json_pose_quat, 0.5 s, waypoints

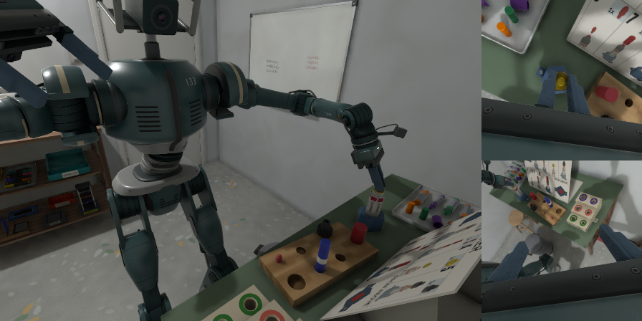R 335 -211 449, 47 57 -68, 68 -72 -13, 110. L 499 448 143, 47 13 -87, 27 -96 0, 17. Base. Camera 738 -234 496, -72 55 -43, 60 80 2
{"right": {"position": [0.335, -0.211, 0.449], "rotation": [0.204, -0.859, -0.316, -0.347], "gripper": 0.110}, "left": {"position": [0.499, 0.448, 0.143], "rotation": [0.033, -0.959, -0.134, -0.249], "gripper": 0.017}, "base": [0.000, 0.000, 0.000]}

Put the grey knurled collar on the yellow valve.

{"left": {"position": [0.498, 0.444, 0.160], "rotation": [0.033, -0.962, -0.129, -0.240], "gripper": 0.054}}
